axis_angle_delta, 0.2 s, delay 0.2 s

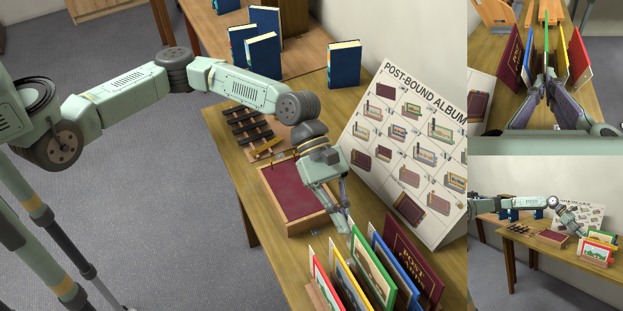R 629 -431 105, -19 -80 -57, -97 24 -1, 2. Camera 281 -781 817, 28 65 -71, 84 -53 -15

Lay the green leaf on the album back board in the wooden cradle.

position: 1.0 4.6 6.3; rotation: 0.20 0.98 0.05 3.3; gripper: 0.0
